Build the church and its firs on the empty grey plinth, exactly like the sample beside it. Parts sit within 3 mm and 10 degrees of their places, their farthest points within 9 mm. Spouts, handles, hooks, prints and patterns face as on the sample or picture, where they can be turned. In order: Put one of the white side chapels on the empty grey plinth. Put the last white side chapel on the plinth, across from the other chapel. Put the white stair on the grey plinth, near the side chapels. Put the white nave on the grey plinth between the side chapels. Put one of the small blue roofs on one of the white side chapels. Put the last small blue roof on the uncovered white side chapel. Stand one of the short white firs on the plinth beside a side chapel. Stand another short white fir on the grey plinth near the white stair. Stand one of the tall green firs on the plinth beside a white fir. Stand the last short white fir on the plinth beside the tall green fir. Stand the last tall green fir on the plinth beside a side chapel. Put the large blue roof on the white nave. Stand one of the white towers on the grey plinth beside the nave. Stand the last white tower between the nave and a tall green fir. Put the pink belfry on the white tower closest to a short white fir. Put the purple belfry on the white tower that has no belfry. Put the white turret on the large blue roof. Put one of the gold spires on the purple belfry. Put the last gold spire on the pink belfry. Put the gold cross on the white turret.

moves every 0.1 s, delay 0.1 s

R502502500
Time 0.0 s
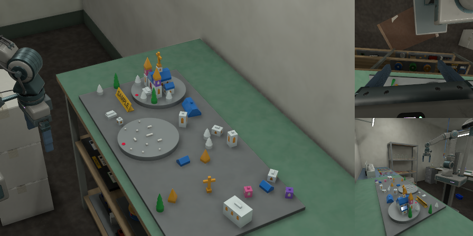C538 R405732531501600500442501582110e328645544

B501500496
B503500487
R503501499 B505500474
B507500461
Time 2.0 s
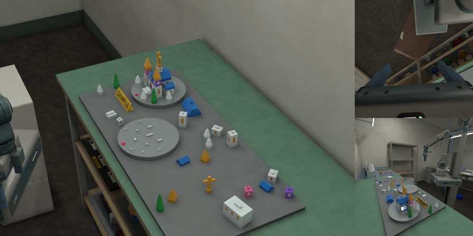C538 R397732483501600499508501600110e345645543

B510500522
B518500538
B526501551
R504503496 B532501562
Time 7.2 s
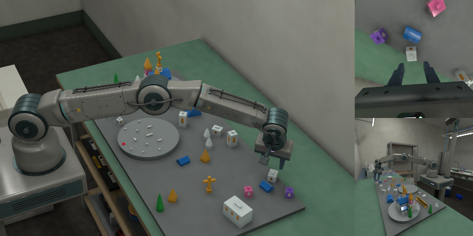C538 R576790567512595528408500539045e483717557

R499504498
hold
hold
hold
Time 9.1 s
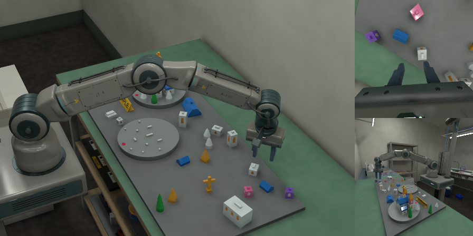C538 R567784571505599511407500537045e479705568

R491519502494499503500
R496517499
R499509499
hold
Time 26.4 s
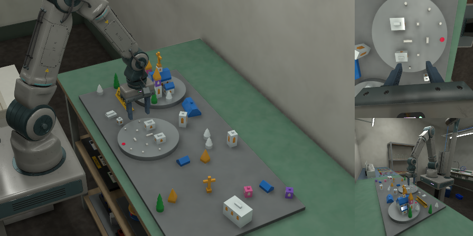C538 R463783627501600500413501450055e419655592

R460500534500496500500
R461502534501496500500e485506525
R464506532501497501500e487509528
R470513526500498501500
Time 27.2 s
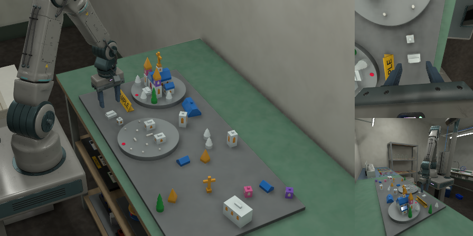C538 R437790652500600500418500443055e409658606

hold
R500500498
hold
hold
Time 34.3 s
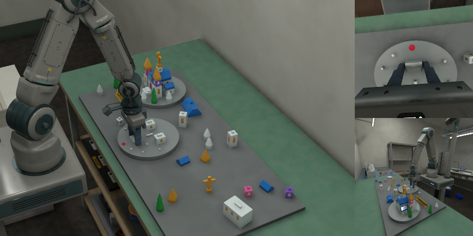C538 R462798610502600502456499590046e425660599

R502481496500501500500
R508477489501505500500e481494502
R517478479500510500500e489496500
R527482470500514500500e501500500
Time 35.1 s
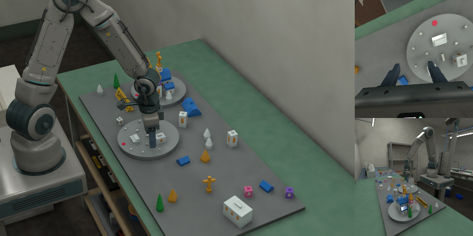C538 R479785592502600501484499599065e423656593

R537496459500517500500
R537496459500517500500
R537496459500517500500
R537496459500517500500
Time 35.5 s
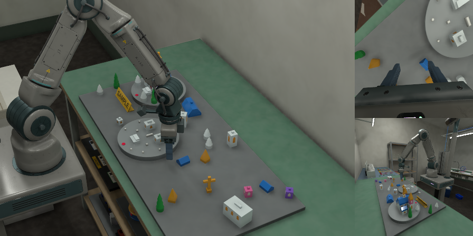C538 R495782574501600501510499600065e435661591

R537496459500517500500
R537496459500517500500e528521502
R537496459500517500500
R537496460500517500500
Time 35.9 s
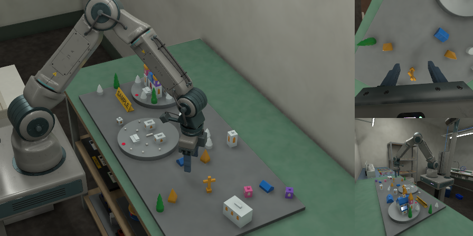C538 R512780557501600501535499594065e448669588

R537496459500517499500
R536496459500517499500
R536497459500517500500
R537499460500517500500e527532487
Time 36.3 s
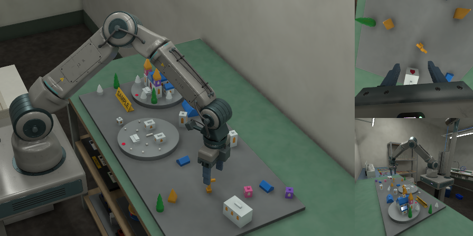C538 R528778540501600501558499582065e461679581

R535503461500516500500
R529510468500514500500
R521516477500511499500
R511519488500506499500
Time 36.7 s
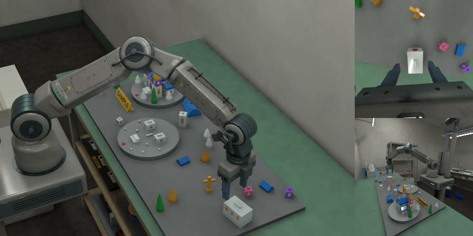C538 R542780525500600500575500566065e472693571

R504517495500502499500
R500511498
hold
hold
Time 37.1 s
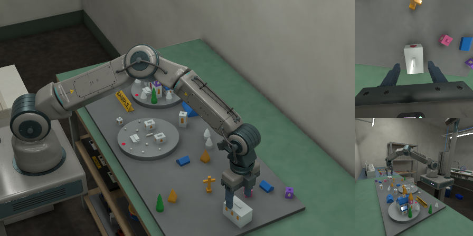C538 R543785524501600500577499564065e476698568

hold
R500506499
R500512499
R500517499
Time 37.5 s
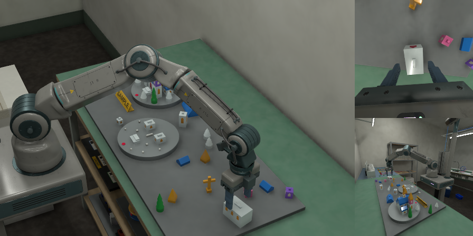C538 R543787524501600500577499564065e476698568

R500519499
R500516499
R500512498
hold
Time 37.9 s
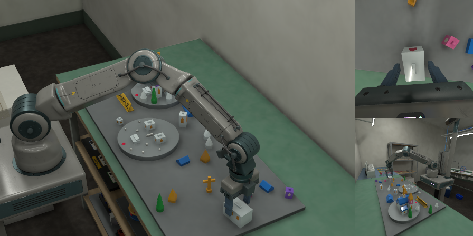C538 R544794524501600500577499564065e477701568

R500503499
R500501499
hold
R500501499500500500460
R500501499500500500460
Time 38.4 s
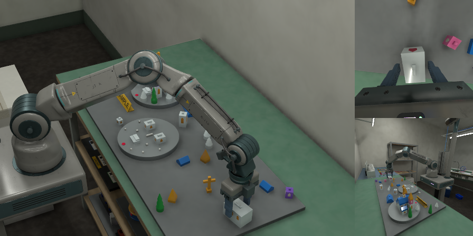C538 R544795524501600500577499564065e477702568

R500501499500500500460
R499501498500500500490
R499499498500500500490
R499491498500500500490
R499480500500499500500
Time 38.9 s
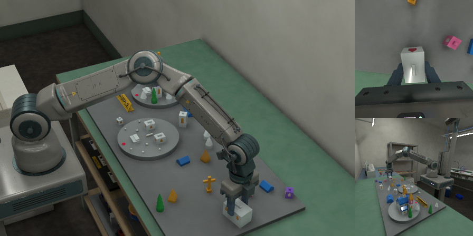C538 R544794524501600500577499564046e477702568

R494469507501495500500e489480518
R488463515501490500500
R480467525500486500500
R474474533500484500500
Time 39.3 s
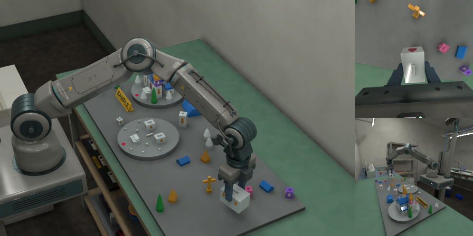C538 R540781529501600501570499571046e473694571

R470483538500483500500
R468490540500482501500
R467496541500483501500
R467499542500483500500e467477530
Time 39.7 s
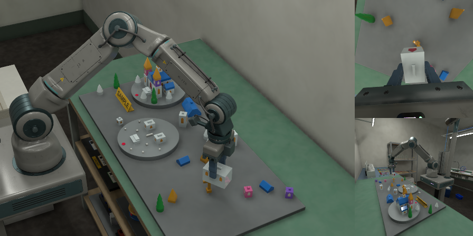C538 R527774546501600500549499587046e461679581

R467500542500483500500
R467501542500483501500
R468501541501483501500
R468502541501483500500
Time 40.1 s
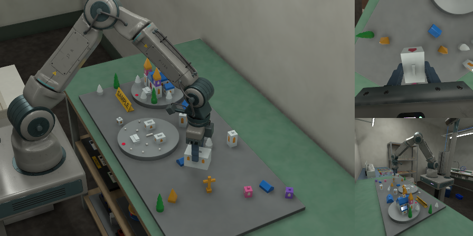C538 R513774565501600500526500597046e447669590

R467502542500484500500
R467501542500484500500
R467501542500483500500e470490516
R467502541501483500500e472493515
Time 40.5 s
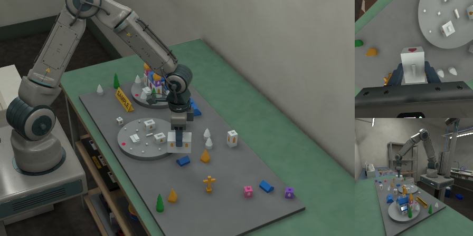C538 R499775583501600501501499600046e433661593

R467502541501483501500
R468502541500483501500
R468504541500483500500
R469507540500484500500
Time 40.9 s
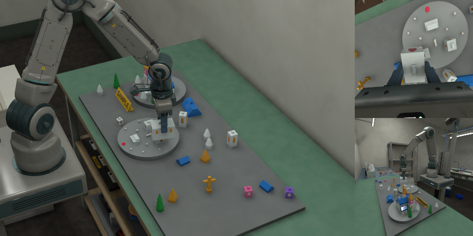C538 R485776602501600501475500597046e422657596

R474513533500486500500
R481518524501488500500
R489520512501492500500
R496517503
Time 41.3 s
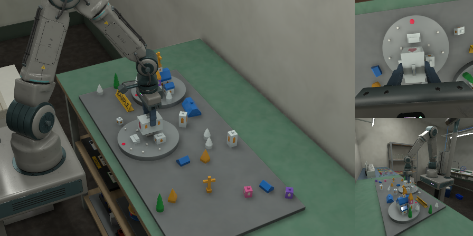C538 R475782615501600501456500590046e417656599

R499510499
R500504498
hold
hold
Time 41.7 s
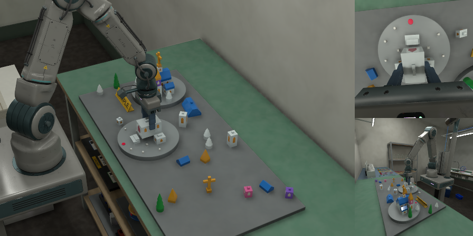C538 R474786615501600501456499590046e419658601

R500503499
R500506499
R500507498
R500507498
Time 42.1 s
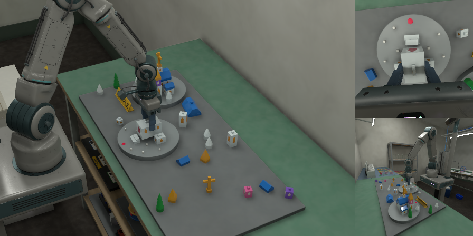C538 R474787616501600501455500590046e420659601

R499507498
R499508498
R500508498
R500508498
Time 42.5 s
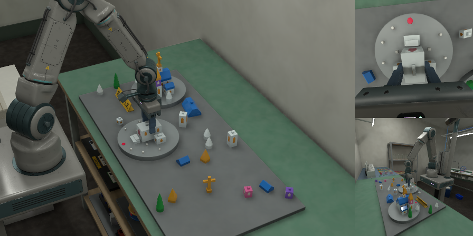C538 R474790616501600501456499590046e422660602

hold
hold
R499504498
R499502498500500500510
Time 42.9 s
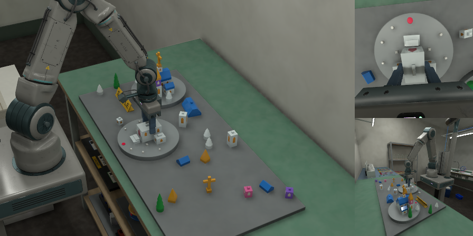C538 R474790616501600501455499590046e423660603

R499501498500499500508
hold
hold
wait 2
R500491498e492501509
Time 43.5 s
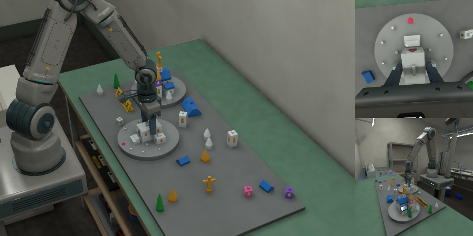C538 R474790616501600501455500589054e423660603

R501481498
R505476495
R513478490
R527483481500499500500
